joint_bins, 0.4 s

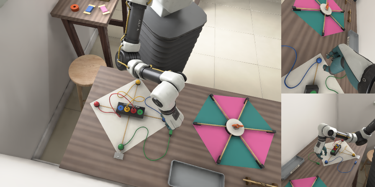R joints 18 26 112 37 -103 -13, 444 -312 71, -26 -11 -96, 85 44 -28, 15, tips 15 26 124, 15 68 125, 6 43 74, -10 40 66, -21 40 60. Torso joints 290. Base. Camera 573 -569 785, -37 28 -89, 54 84 4

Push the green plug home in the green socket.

157 140 68 189 135 104 39 128 128 128 128 128 128 128 128 128 128 128 128 128 128 128 128 128 128 128
